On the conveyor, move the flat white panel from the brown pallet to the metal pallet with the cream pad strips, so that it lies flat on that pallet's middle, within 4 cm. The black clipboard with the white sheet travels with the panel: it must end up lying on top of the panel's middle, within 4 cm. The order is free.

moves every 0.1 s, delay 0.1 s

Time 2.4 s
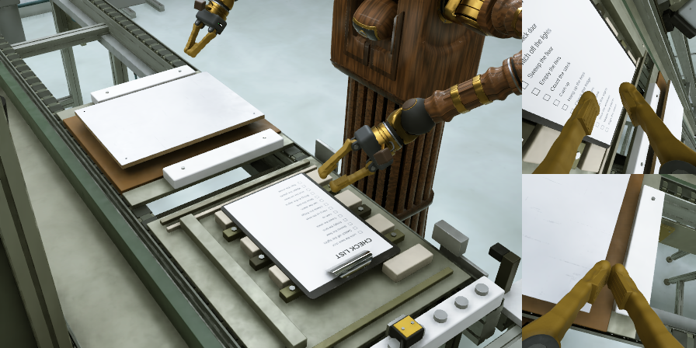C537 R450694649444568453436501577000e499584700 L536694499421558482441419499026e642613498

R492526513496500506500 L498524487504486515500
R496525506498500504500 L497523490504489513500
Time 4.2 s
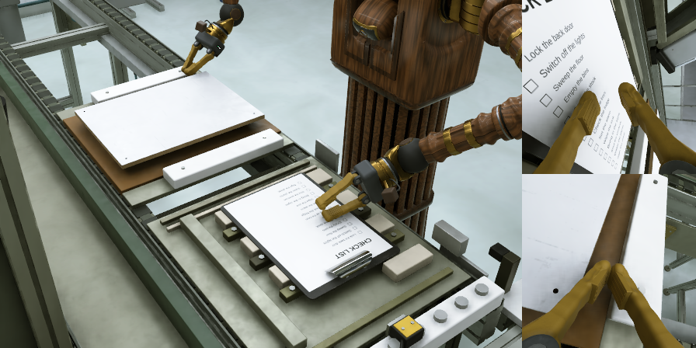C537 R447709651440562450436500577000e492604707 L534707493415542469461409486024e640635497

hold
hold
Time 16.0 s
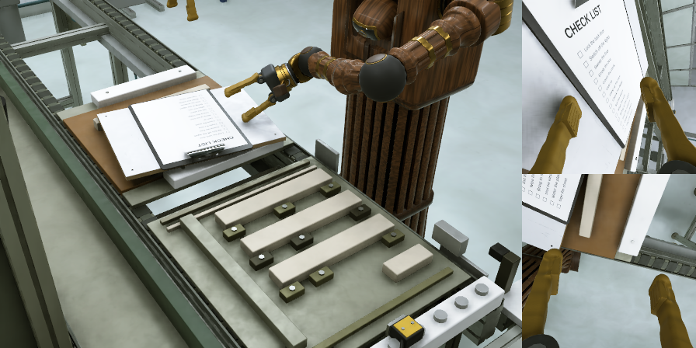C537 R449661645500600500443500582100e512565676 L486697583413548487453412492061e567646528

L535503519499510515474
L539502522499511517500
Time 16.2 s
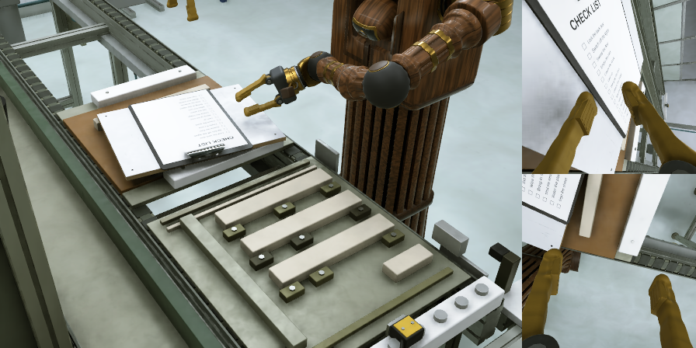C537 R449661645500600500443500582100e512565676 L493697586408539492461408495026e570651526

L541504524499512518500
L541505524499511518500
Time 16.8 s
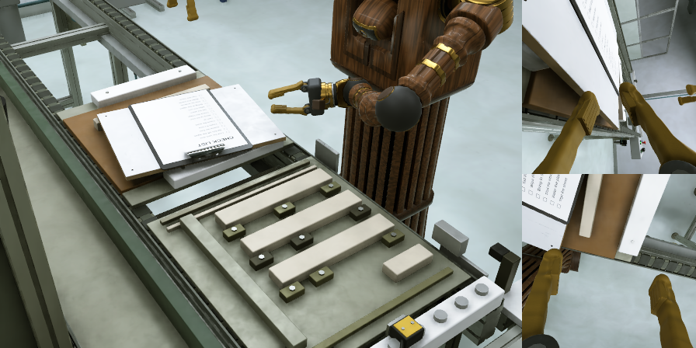C537 R449661645500600500443500582100e512565676 L510702595401515508485401501026e577664526

L498522500500497501500
L490517496500493499500
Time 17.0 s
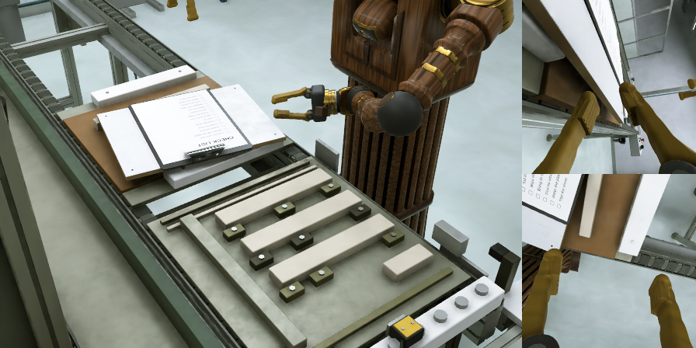C537 R449661645500600500443500582100e512565676 L510706596401513507487401501026e578666527

L481509492500490499500
L475504490499489499500
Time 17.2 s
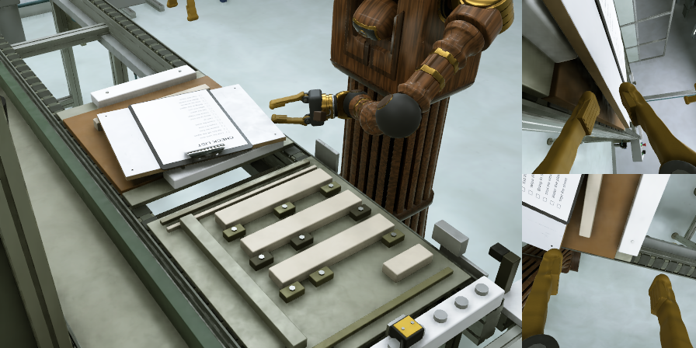C537 R449661645500600500443500582100e512565676 L507709594401514501486401500026e577669529

L470501489499488499500
L469500489500488499500e491502513
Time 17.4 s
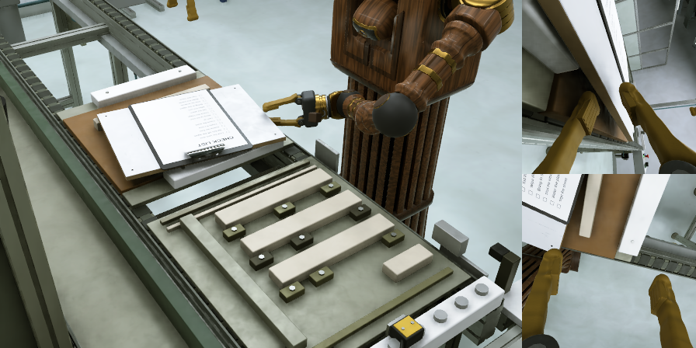C537 R449661645500600500443500582100e512565676 L503709593401514496486401500026e577669531

L469499489500488500500e491503515
L470499489500488500500e490503516
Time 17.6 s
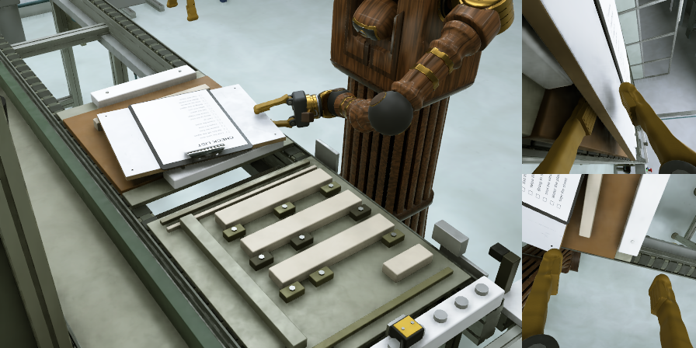C537 R449661645500600500443500582100e512565676 L497710591402515489485401498026e575669533

L472499490500489500500e489502517
L475499492500490500500
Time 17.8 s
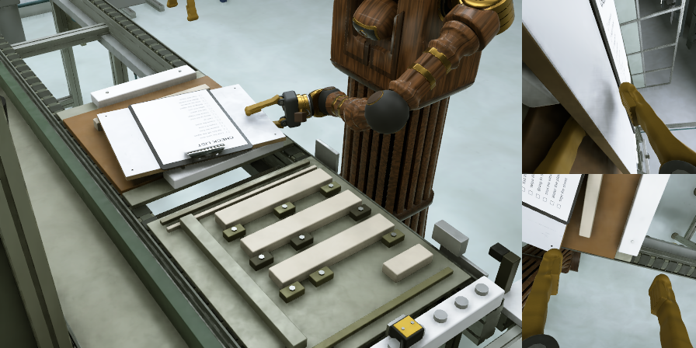C537 R449661645500600500443500582100e512565676 L491710588403514480486401497026e572670537

L481499494500492500500
L488499496500495500500
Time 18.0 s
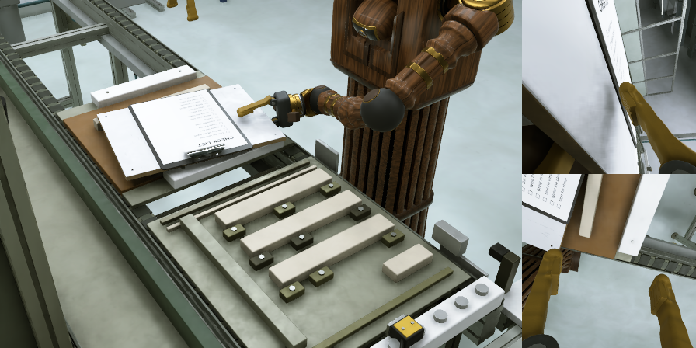C537 R449661645500600500443500582100e512565676 L487710587404514476486401497026e572671539

L494499498500497500500
hold
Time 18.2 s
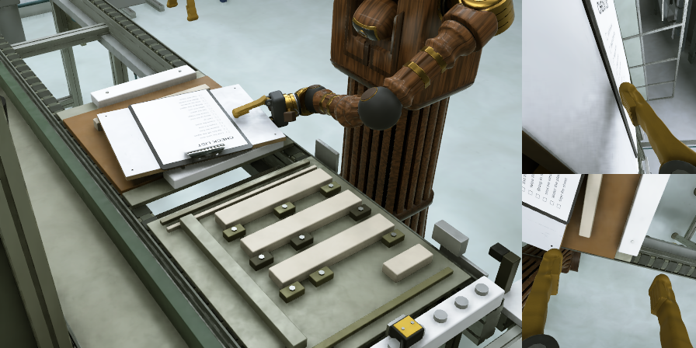C537 R449661645500600500443500582100e512565676 L485710586405514473486401496026e570671541

hold
hold
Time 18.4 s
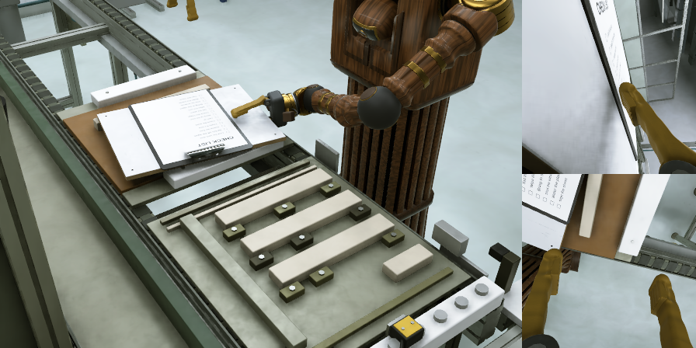C537 R449661645500600500443500582100e512565676 L485709586405514473486401496026e570671541

hold
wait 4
L501499501500500500474
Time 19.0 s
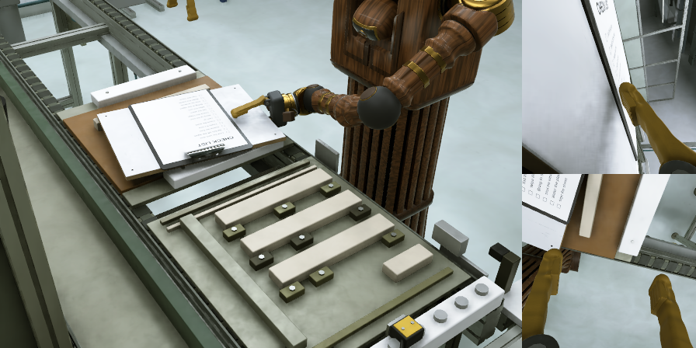C537 R449661645500600500443500582100e512565676 L485710586405514473486401496026e570671541

L501500501
L501498501499500502500
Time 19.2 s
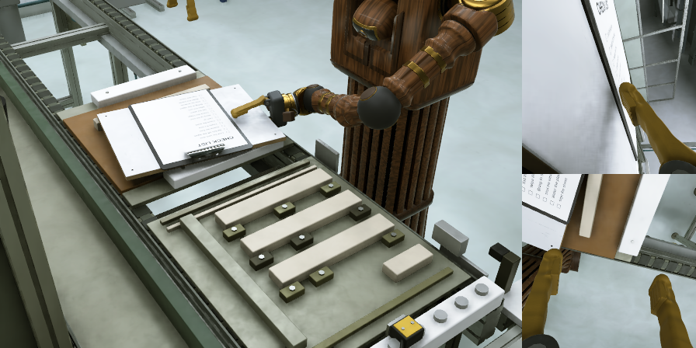C537 R449661645500600500443500582100e512565676 L485710586405515473486401496016e570671541

L502494502498500504500
L502485502497500509500
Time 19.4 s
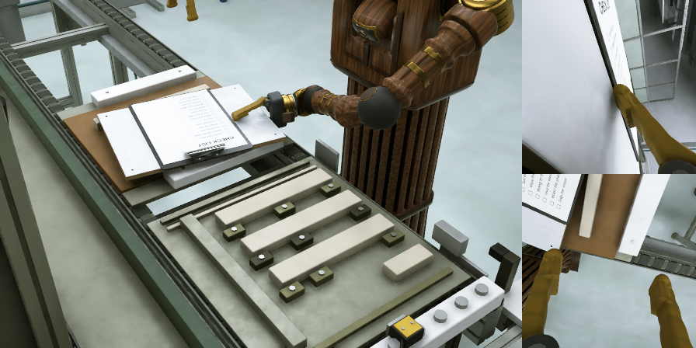C537 R449661645500600500443500582100e512565676 L485710586405513472487401497012e570671542

L502477501497500512500
R502498502500500500500 L502468501495500516500
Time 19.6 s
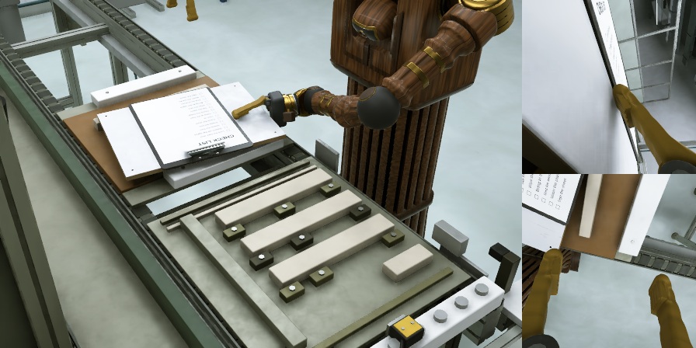C537 R449661645500600500443500582100e512565676 L485707586404507472493400498012e570671542

L503460500494501519500
L506457497493501519500
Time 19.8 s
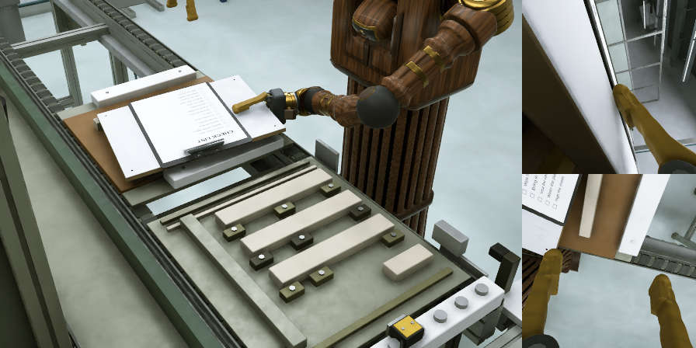C537 R449661645500600500443500582100e512565676 L485701586404497472503400500012e569670542

L509457491494500518500
L515460482495499515500
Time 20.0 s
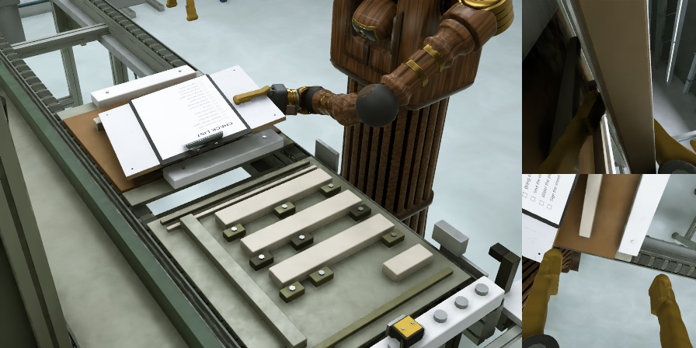C537 R448661645500600500443500582100e512565676 L485696585404490472509400503012e569669541

L521459472495498516500e510487473
L528464463e518488466
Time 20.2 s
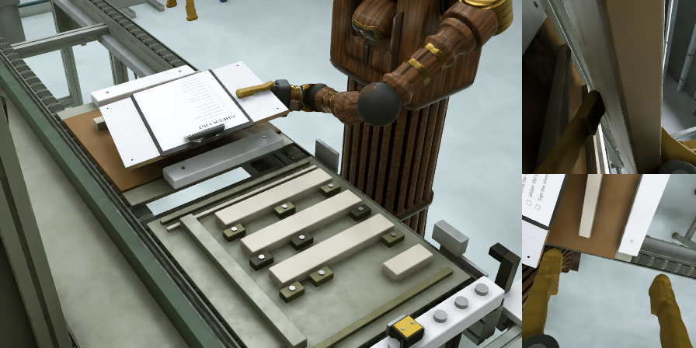C537 R448661645500600500443500582100e512565676 L488690582405485473514401505012e569666538

L534470456498497510500e524487461
L538475450498496508500
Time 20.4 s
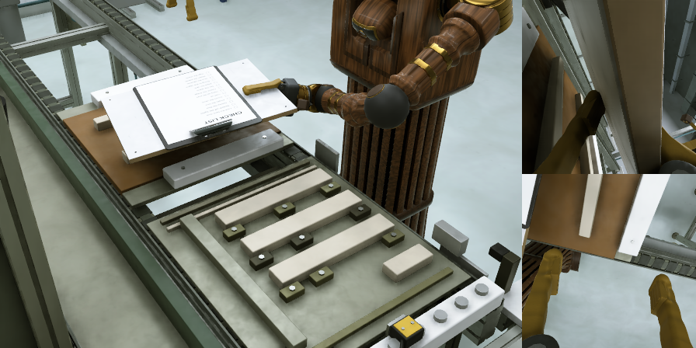C537 R448661645500600500443500582100e512565676 L493685575406481472518402506012e572664532

L540480447498495508500
L542483445498495507500
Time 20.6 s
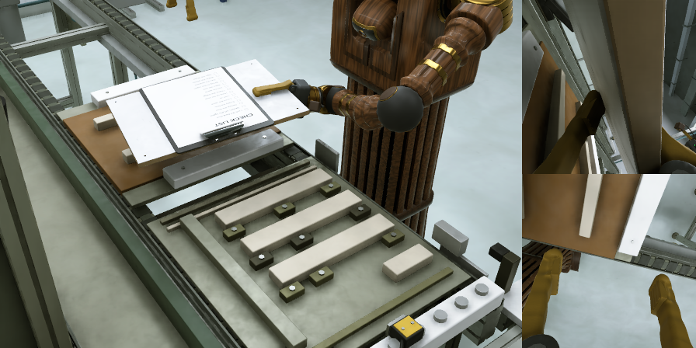C537 R448661645500600500443500582100e512565676 L499682567406481471518402507012e577661524

L544487444
L546490444498496507500
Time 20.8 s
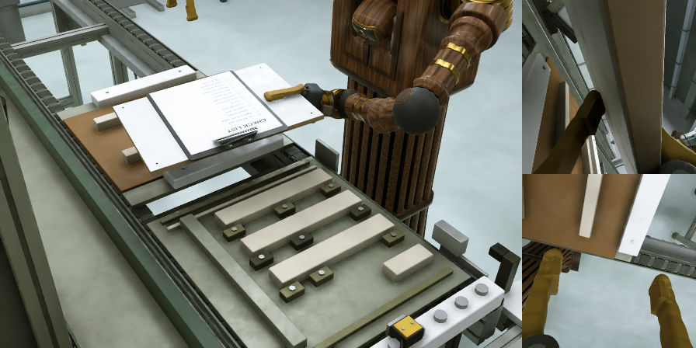C537 R448661645500600500443500582100e512565676 L508680555407481469518402507012e588656513

L546492444498495507500
L546493444498494507500
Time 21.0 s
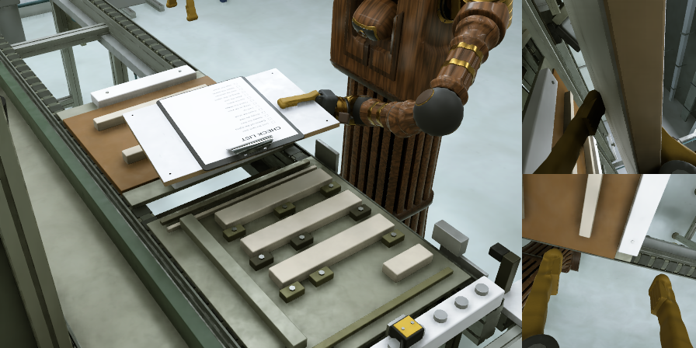C537 R449661645500600500443500582100e512565676 L516680545408480467519402508012e597653507

L546494445498495506500e553488478
L546496446498495506500
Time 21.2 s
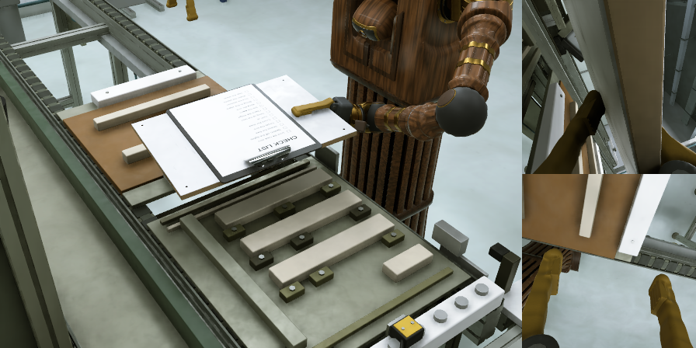C537 R448661645500600500443500582100e512565676 L523680536408480465519402508012e607649502

L546498447498495506500
L545502449498494505500
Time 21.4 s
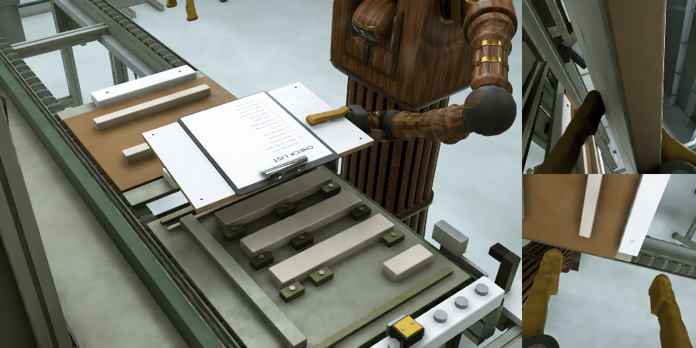C537 R449661645500600500443500582100e512565676 L529680529409480464519402508012e613648500

R502499502 L542505453498495504500
L540510456499495503500
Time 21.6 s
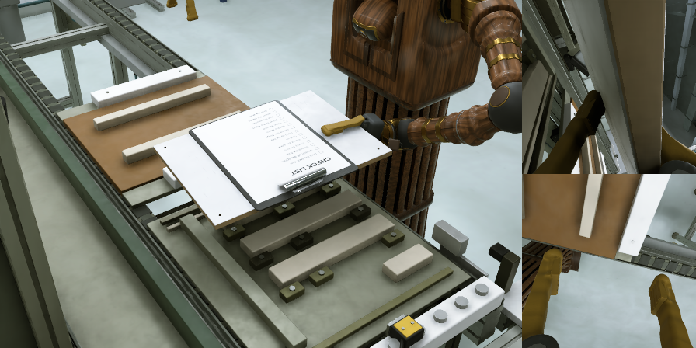C537 R449661645500600500443500582100e512565676 L537681521410480462518402508012e623645498

L538512459499495503500
L534516464499496502500
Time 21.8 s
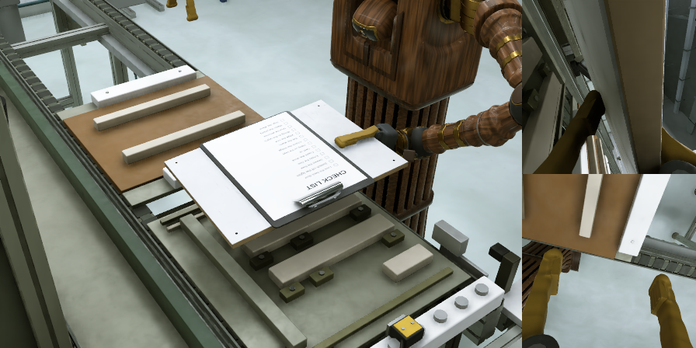C537 R449661645500600500443500582100e512565676 L543684513410482461517402507013e632642497

L529517469499497501500
L523518476500497499500
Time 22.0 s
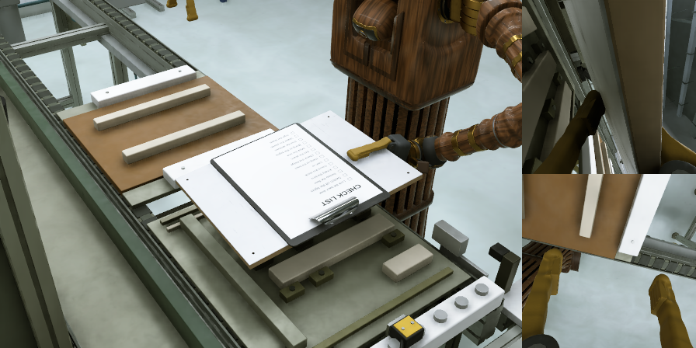C537 R449661645500600500443500582100e512565676 L549687507410484459515401507013e639641497

L518518482501497498500
L512517489501498496500
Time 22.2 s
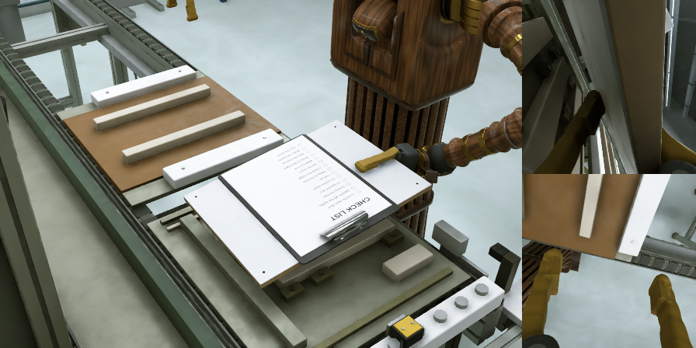C537 R449661645500600500443500582100e512565676 L552691502410488457511401505013e644640498

L508515494502500495500
L504511498503500494500
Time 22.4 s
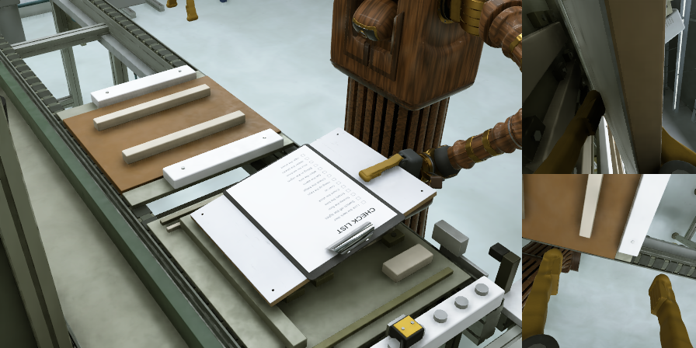C537 R449661645500600500443500582100e512565676 L554695500410494457505400502012e646640498

L503510500503499491500
L503509501504499487500
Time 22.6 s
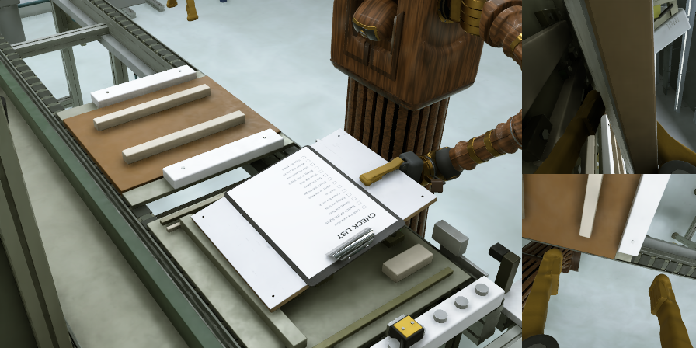C537 R449661645500600500443500582100e512565676 L554697500410498457502400500012e646639498

L502505501504499486500
L503503501504499489500
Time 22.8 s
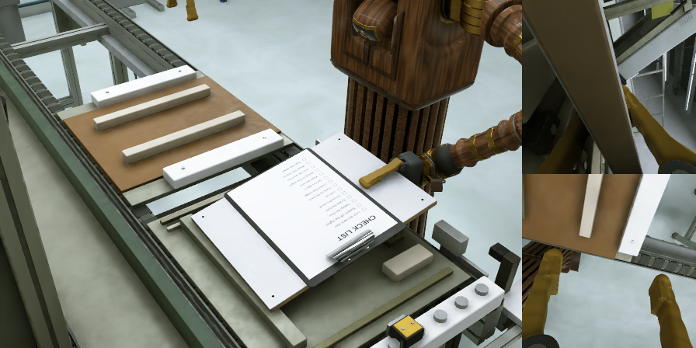C537 R449661645500600500443500582100e512565676 L554698500410505456496400497012e647638498

L503500502503500492500
L503500502501500495500
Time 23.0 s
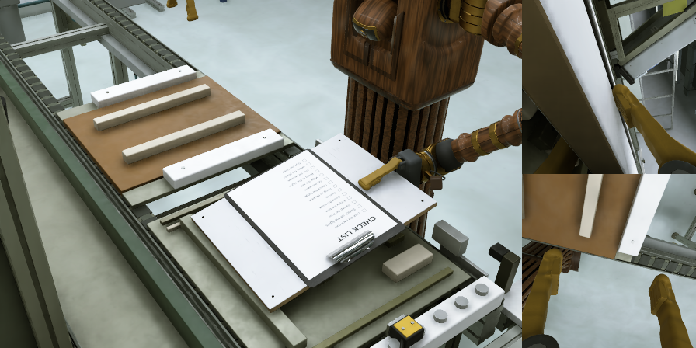C537 R449661645500600500443500582100e512565676 L555699500411513456489401494012e650636499

hold
hold
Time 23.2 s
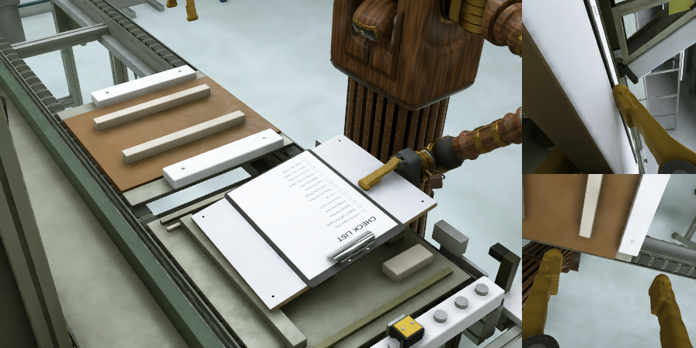C537 R449661645500600500443500582100e512565676 L555699500411515457487401493011e651636499

hold
L502501501501500497540e492500498
L502501502502500495540
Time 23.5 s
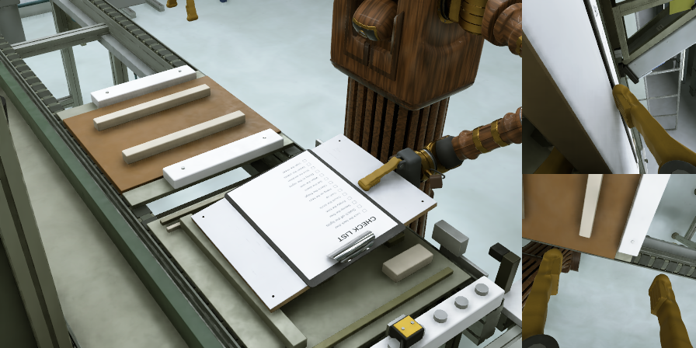C537 R449661645500600500443500582100e512565676 L555699500411515457487401493011e651636499

L501500502503500493540
L500499503503500491540
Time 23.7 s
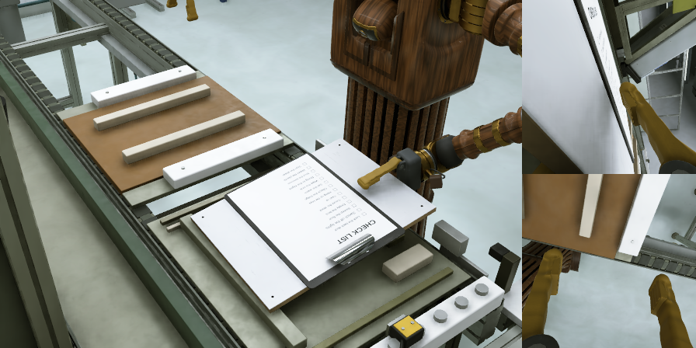C537 R449661645500600500443500582100e512565676 L555700500412518457484402492037e652636499

L500500503505500488526
L501501503506500487500
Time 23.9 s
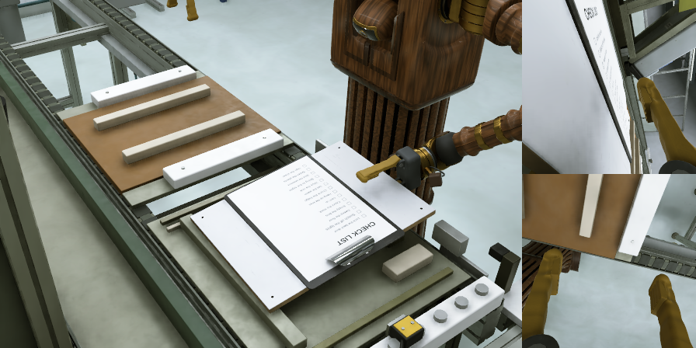C537 R449661645500600500443500582100e512565676 L554700500413523457479403490080e654634500

L504501505506500487500
L507501507505500488500
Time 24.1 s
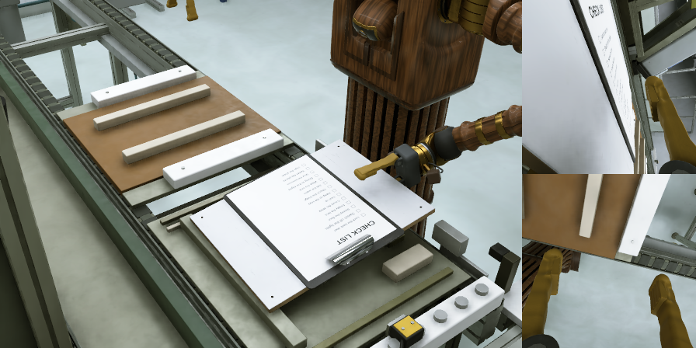C537 R449661645500600500443500582100e512565676 L554700500415531458472405486080e656633500

L511501510505500489500
L514501511504500492500
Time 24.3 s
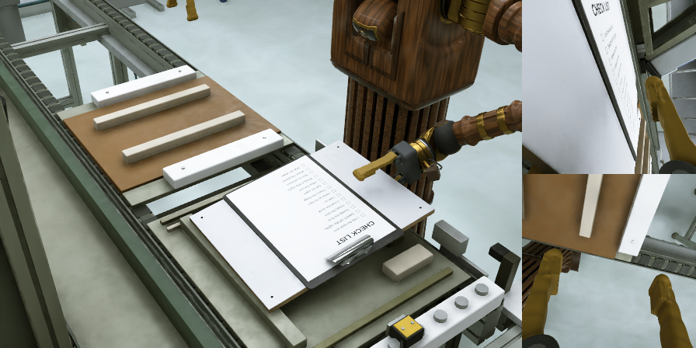C537 R449661645500600500443500582100e512565676 L555700501416536459468407484080e657632501

L516502511501500497500
L516504510498500502500
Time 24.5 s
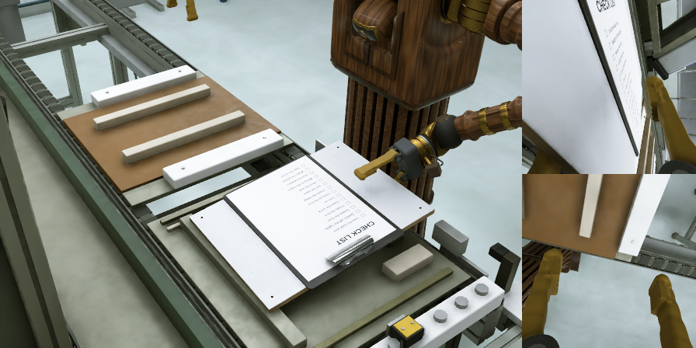C537 R449661645500600500443500582100e512565676 L557701503418541460463409482081e659632501

L514506508495500508500
L511507507493501514500
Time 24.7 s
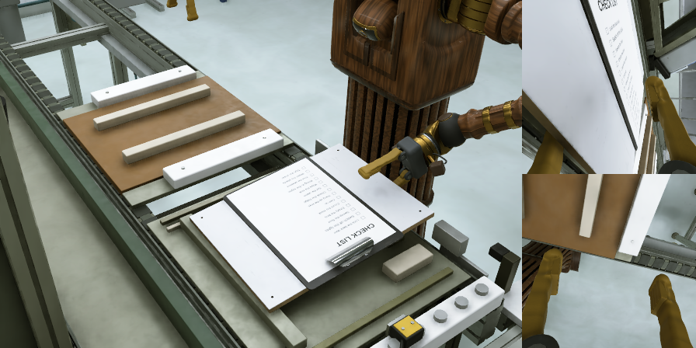C537 R449661645500600500443500582100e512565676 L560702505418539459465408483081e660633502

L509507507492501517500
L509507507491501518500
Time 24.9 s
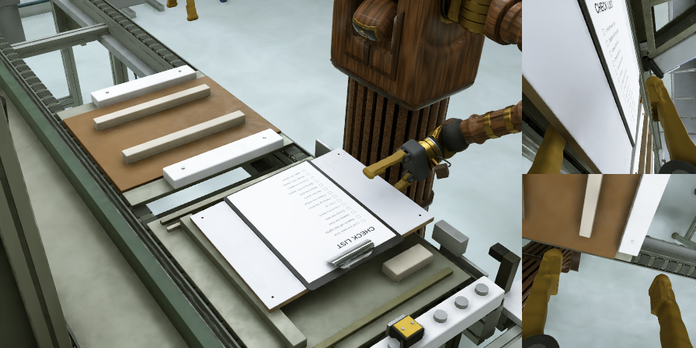C537 R449661645500600500443500582100e512565676 L561703505415532458471405486081e659634501

L508505507492500518500
L507504506492500516500
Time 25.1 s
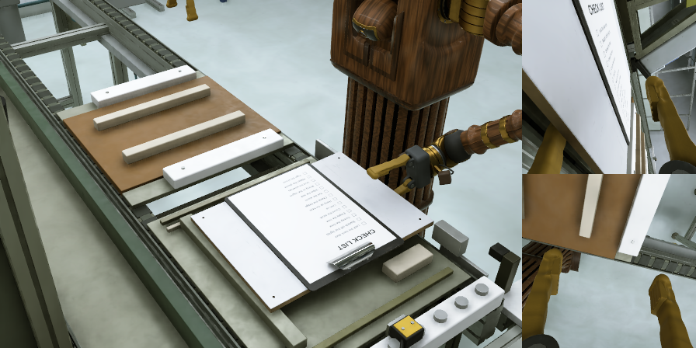C537 R449661645500600500443500582100e512565676 L562704506412517457484402493081e651640499

L506503505494501514500
L506502505495502511500
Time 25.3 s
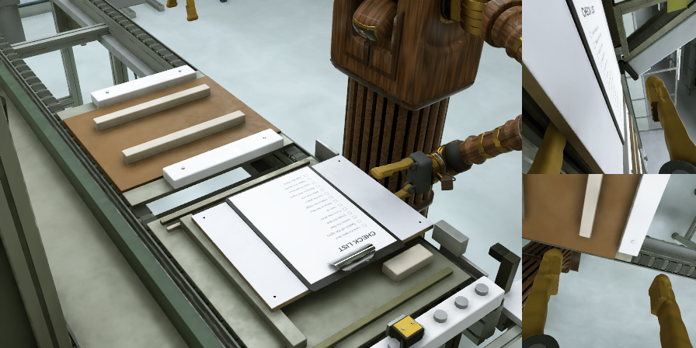C537 R449661645500600500443500582100e512565676 L563705507410507456494400497081e646643499

L509501508497505507500
L513501511498509503500
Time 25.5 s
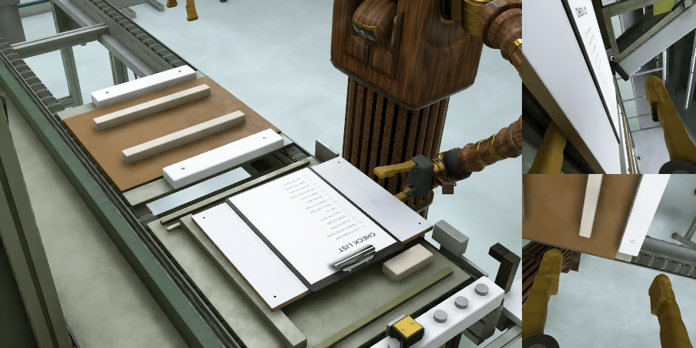C537 R449661645500600500443500582100e512565676 L564705508410500457500400500080e645645499

L518501515499515501500
L521500517500519500500
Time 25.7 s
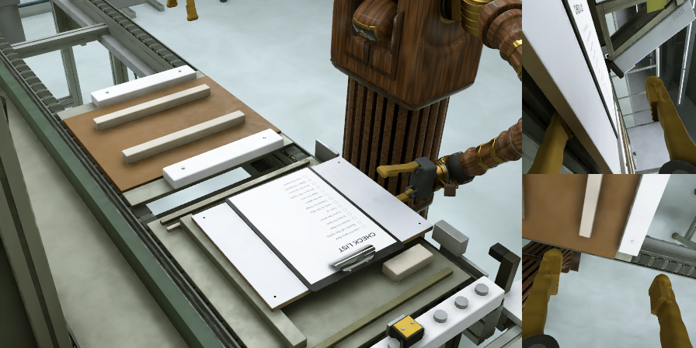C537 R449661645500600500443500582100e512565676 L566706510407497462503400501080e647644499

L523500518500520500500
L522500517500519500500
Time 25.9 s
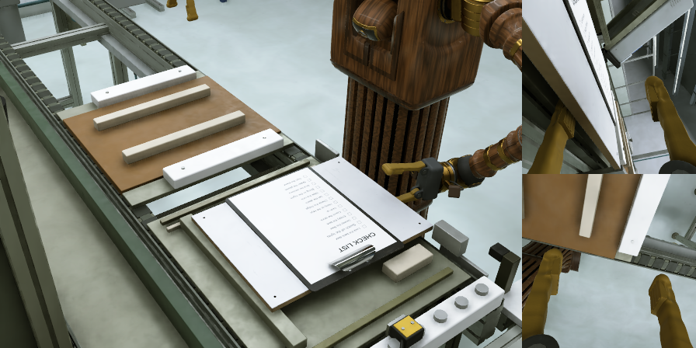C537 R449661645500600500443500582100e512565676 L569706513404497473503400501080e651642500

L518500514500515500500
L513501510500511500500
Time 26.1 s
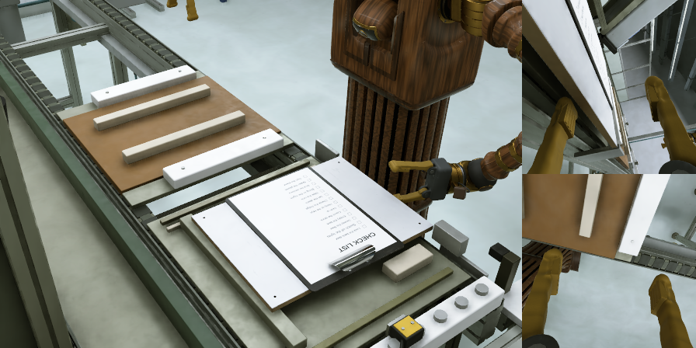C537 R449661645500600500443500582100e511565676 L572706515402497482503400500080e653641500

L507500506e497499499
Le496501499
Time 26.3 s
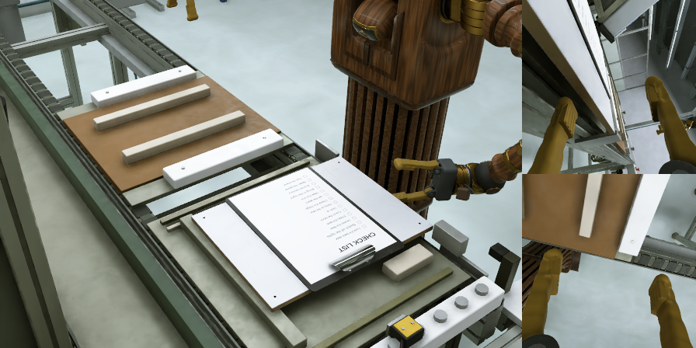C537 R449661645500600500443500582100e511565676 L574706517401497489503400500080e656640501

hold
hold
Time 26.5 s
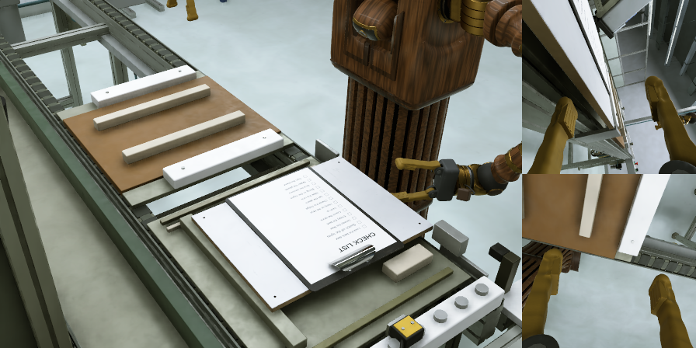C537 R449661645500600500443500582100e511565676 L575706517400497491503400500080e657640501

hold
L501498502500500499500
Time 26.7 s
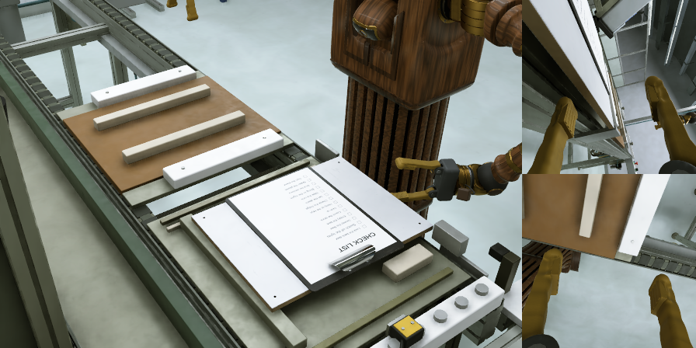C537 R449661645500600500443500582100e511565676 L575706517400497491503400500080e657640501

L500495503500500498500
L498490505500500497500
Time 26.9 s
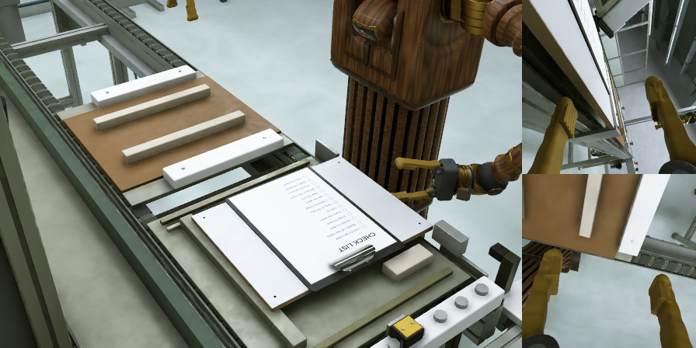C537 R449661645500600500443500582100e511565676 L575705518400498491502400500080e658639502

L497487506500500496500
L493486504500500496500
